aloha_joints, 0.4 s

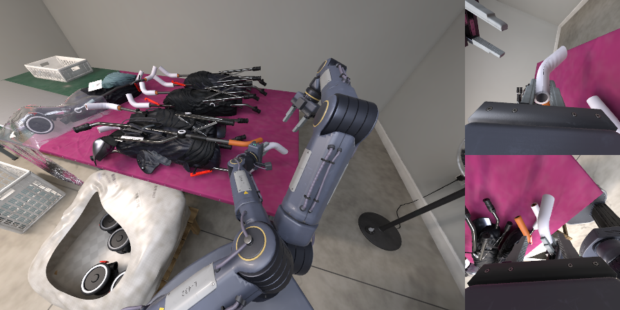R joints 34 23 -16 54 13 101 48, 403 -528 1096, 11 39 -91, -99 9 -8, 60. L joints -89 89 -61 79 -24 -46 -7, 414 -423 997, 36 -91 -22, -27 13 -96, 24. Torso joints 493. Camera 41 -42 1506, 59 -32 -74, -48 -88 0
[-1.561, 1.553, -1.066, 1.385, -0.424, -0.797, -0.130, 0.22, 0.595, 0.407, -0.276, 0.940, 0.229, 1.768, 0.831, 0.55, 0.493]

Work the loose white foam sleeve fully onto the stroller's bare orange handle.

[-1.504, 1.564, -1.093, 1.280, -0.500, -0.863, -0.384, 0.19, 0.595, 0.407, -0.276, 0.941, 0.229, 1.768, 0.831, 0.55, 0.493]
